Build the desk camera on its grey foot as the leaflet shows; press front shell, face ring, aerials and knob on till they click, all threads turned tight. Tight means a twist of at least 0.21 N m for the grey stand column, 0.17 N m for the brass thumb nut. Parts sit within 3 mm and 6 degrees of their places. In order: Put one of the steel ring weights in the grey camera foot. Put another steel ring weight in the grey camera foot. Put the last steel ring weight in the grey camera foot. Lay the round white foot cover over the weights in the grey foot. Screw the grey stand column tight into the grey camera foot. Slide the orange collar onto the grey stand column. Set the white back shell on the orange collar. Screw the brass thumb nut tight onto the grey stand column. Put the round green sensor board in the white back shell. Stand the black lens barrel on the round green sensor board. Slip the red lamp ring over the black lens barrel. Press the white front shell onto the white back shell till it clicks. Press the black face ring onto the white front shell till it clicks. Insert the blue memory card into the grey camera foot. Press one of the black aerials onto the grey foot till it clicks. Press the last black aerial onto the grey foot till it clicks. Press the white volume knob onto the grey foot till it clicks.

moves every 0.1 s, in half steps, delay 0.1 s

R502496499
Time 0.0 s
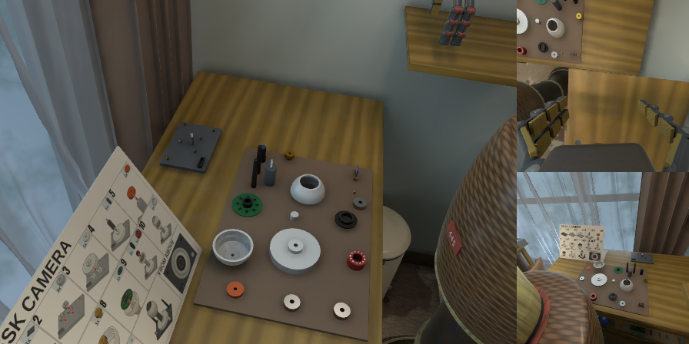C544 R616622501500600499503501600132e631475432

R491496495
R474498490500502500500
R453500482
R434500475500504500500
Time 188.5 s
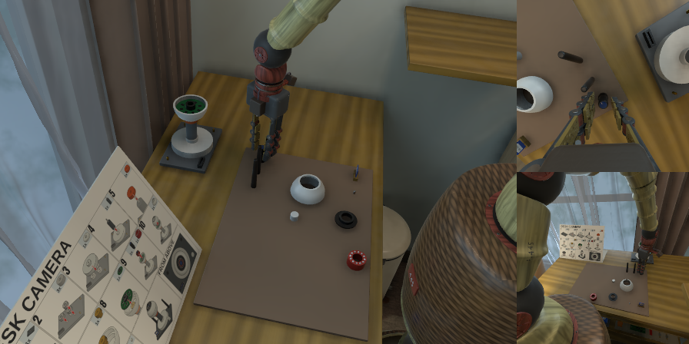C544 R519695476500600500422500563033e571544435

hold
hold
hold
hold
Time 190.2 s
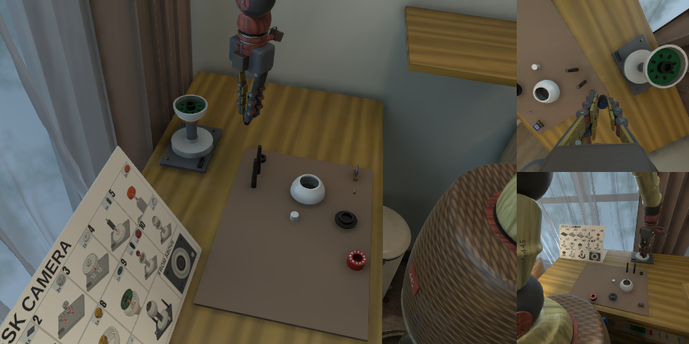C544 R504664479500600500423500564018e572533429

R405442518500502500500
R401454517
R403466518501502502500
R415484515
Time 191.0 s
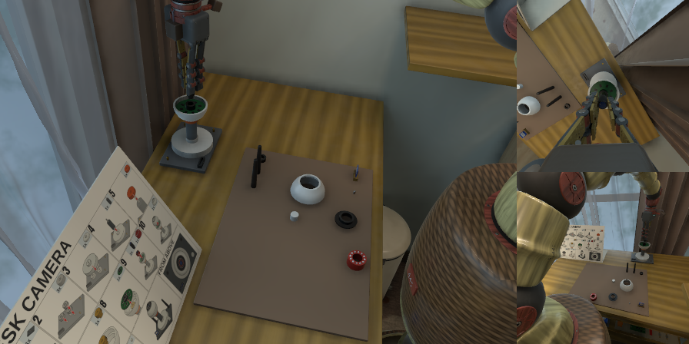C544 R473658486500600500424500565018e557549433

hold
hold
hold
R502498499
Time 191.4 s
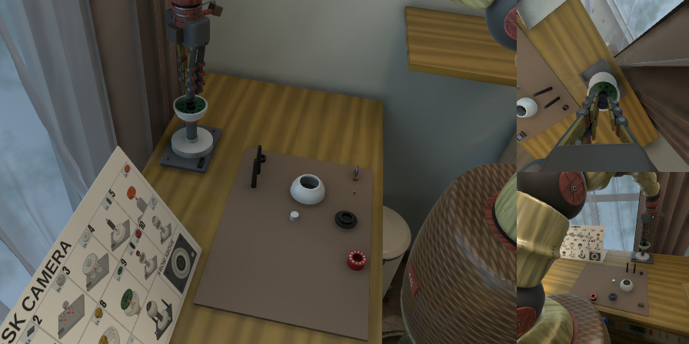C544 R473659485500600500424500565018e556549433

R502500499
R503502497
R503504497
R503506497
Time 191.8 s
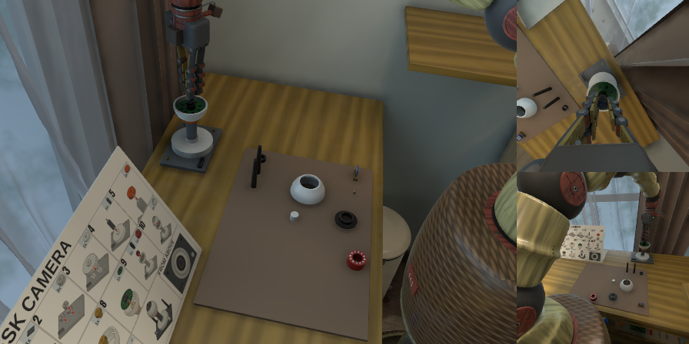C544 R473660485500600500424500565018e556550433

R502506499
R502506499
R502506499
R503506497
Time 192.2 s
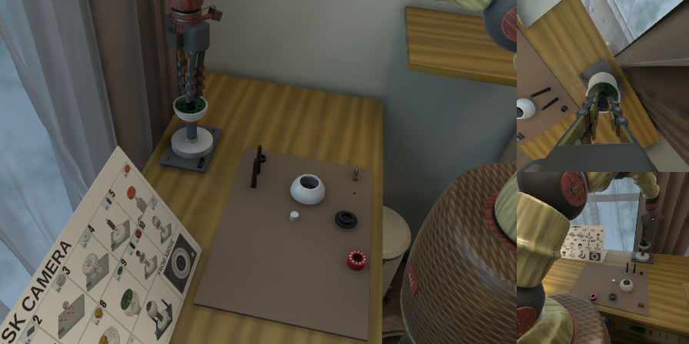C544 R473663486500600500424500565018e556551434

R503506497
R503504497
R503502497
hold
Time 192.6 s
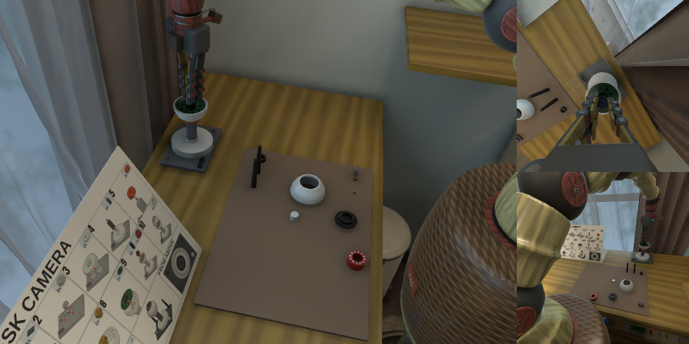C544 R473663486500600500424500565018e556552434

hold
R502498499500500500510
R502496499
hold
hold
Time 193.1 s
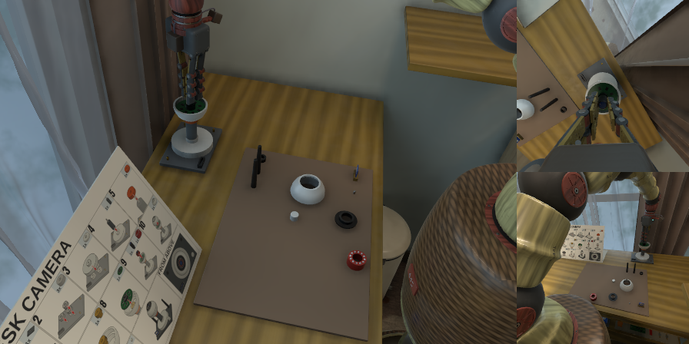C544 R473663486500600500424500565020e555552434

R503494497
hold
hold
hold
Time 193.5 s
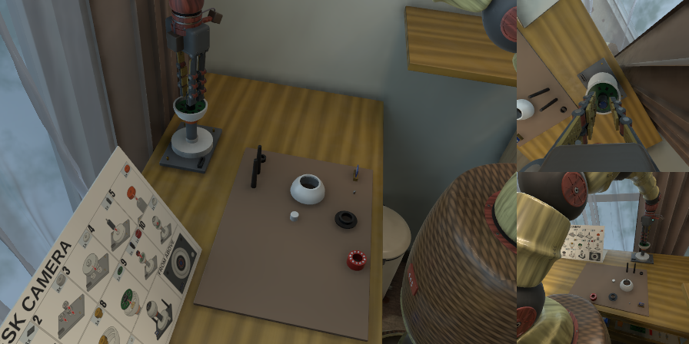C544 R473663486500600500424500565028e556551434

R502476499
R506454495500500500525
R515438485
R531442473
